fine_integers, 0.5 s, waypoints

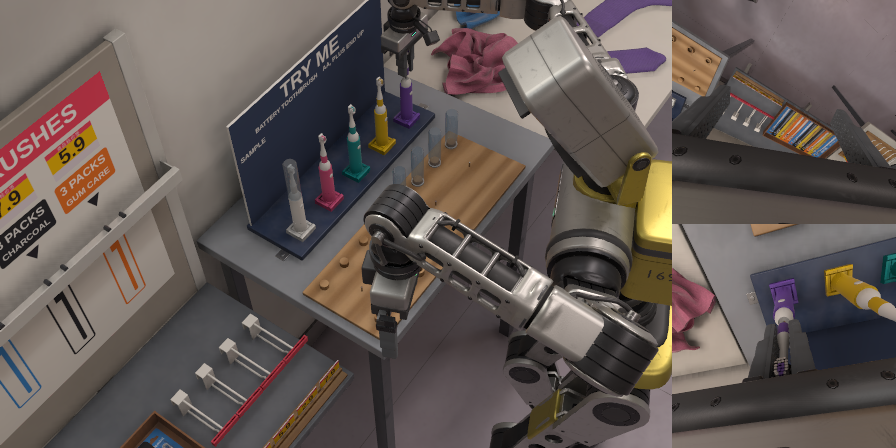R 478 -483 174, 0 0 -100, 37 93 0, 12. L 292 341 476, 0 0 -100, 0 100 0, 110. Base. Camera 114 1000 1514, 23 -59 -77, -96 -27 -8
47782,-48348,17415,-5862,-30857,-7,1243,29205,34065,47615,-11,31406,-17,11000,0,0,0

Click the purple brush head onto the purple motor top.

47786,-48318,15070,-5872,-30854,-5,43,29216,34055,47613,-10,31408,-16,11000,0,3,2
